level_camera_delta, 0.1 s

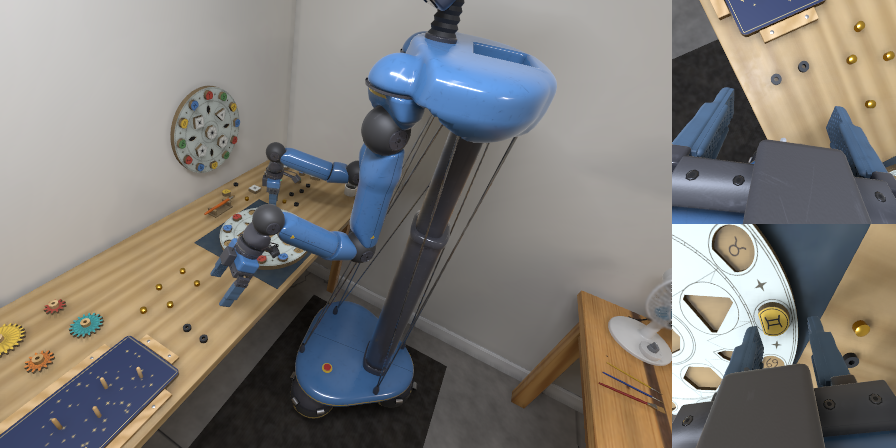R -136 820 1165, 0 100 -1, -2 1 100, 46. L -188 693 586, -47 85 -24, -45 0 89, 94. Base. Camera 880, 9 61 79, 99 -15 0

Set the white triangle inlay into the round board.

R517486536500502500500 L500500500 B500500500
